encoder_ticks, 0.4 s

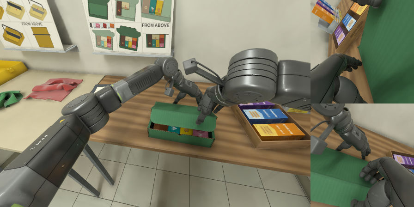R joints 112 36 -87 119 73 -88 101, 473 -66 155, -6 23 -97, 97 -22 -11, 50, tips 15 14 124, 21 80 125, 4 80 125, -12 80 122, -27 82 110. L joints 88 11 -70 59 90 -66 -47, 630 -36 53, 17 1 -98, -7 100 0, 96, tips 15 12 123, 21 -106 124, 4 -106 125, -13 -107 122, -28 -105 102. Torso joints 187. Base. Head 11 34. Camera 161 16 475, 72 16 -68, 18 -98 -3
3328,2454,1064,3396,2878,1049,3194,50,15,14,124,21,80,125,4,80,125,-12,80,122,-27,82,110,3052,2168,1256,2717,3071,1294,1509,96,15,12,123,21,-106,124,4,-106,125,-13,-107,122,-28,-105,102,187,0,0,2048,2170,2430

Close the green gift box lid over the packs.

3331,2419,1000,3515,2677,981,3338,50,15,14,124,21,79,125,4,80,125,-12,79,121,-27,82,110,3052,2168,1256,2718,3071,1294,1509,96,15,12,123,21,-106,124,4,-106,125,-13,-107,122,-29,-105,102,187,0,0,2048,2170,2430
